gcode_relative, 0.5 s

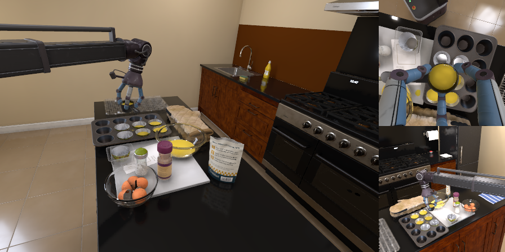R 216 860 1119, -15 -26 -96, -51 85 -15, 52, tips 0 -32 146, 31 17 146, -31 17 146. Camera 756 184 1463, -30 84 -46, 93 37 7

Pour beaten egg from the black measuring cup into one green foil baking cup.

G91 G1 X-0.5 Y0.1 Z-51.0 A0.6 B-0.2 C0.0 S37.3
